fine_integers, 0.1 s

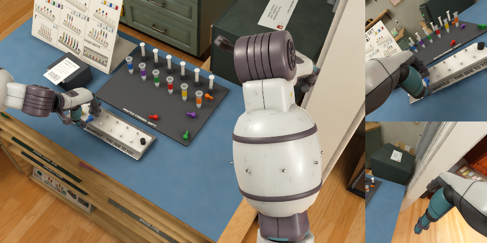R 792 -155 492, 0 0 -100, 100 0 0, 119, tips 21 -14 152, 30 130 154, 6 130 155. L 549 403 53, 5 -1 -100, -95 -31 -5, 37, tips 21 -29 154, 33 -86 155, 9 -87 154. Base. Camera 285 -440 1189, 36 44 -82, 76 -65 -2
79204,-15479,49187,22195,22185,2,11900,2128,-1356,15191,2995,12956,15361,573,13024,15452,54895,40283,5267,-25246,18347,-804,3682,2147,-2935,15351,3325,-8647,15502,867,-8668,15440,0,0,0

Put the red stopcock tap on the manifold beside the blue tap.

79189,-15486,49195,22194,22185,3,11900,2124,-1353,15192,2996,12954,15362,572,13023,15453,55443,39975,7267,-25008,18680,-809,3858,2147,-2833,15351,3325,-8747,15502,867,-8768,15440,-7,1,-1
